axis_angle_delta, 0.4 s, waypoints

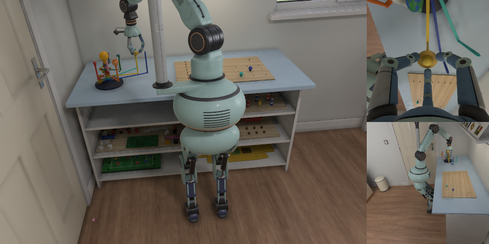R 405 332 974, 0 0 -100, 87 -50 0, 39, tips 0 -28 146, 24 14 147, -24 14 147. Base. Camera -1275 254 1536, 84 -9 -54, -14 -99 -5

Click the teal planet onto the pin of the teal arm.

position: -0.3 -1.6 1.7; gripper: 3.3; thumb: 0.0 0.2 0.0; index: -0.2 -0.1 0.0; middle: 0.2 -0.1 0.0
base: 0.0 0.0 0.0
